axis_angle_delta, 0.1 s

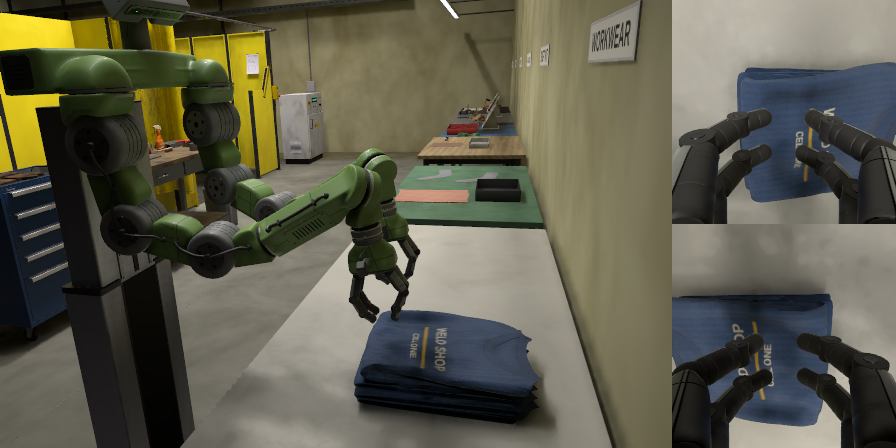R 596 -117 1000, 17 1 -99, -98 -4 -17, 28, tips 19 -24 146, 18 19 145, -18 20 145, -18 -19 145. L 589 75 1000, 17 1 -99, 99 4 17, 28, tips 19 25 146, 18 -19 145, -18 -19 145, -18 19 145. Base. Camera 784 -1011 1448, -28 92 -28, 96 28 -5

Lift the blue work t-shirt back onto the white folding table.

right position: -1.1 0.0 -2.1; rotation: -0.03 1.00 -0.05 0.5; gripper: 3.4; thumb: 0.0 -0.1 0.0; index: 0.0 0.6 0.1; middle: 0.0 0.6 0.1; ring: 0.0 -0.6 0.1
left position: -1.1 -0.1 -2.1; rotation: -0.12 0.99 -0.03 0.3; gripper: 3.4; thumb: 0.0 0.0 0.0; index: 0.0 -0.7 0.2; middle: 0.0 -0.7 0.1; ring: 0.0 0.7 0.1
base: 0.0 0.0 0.0
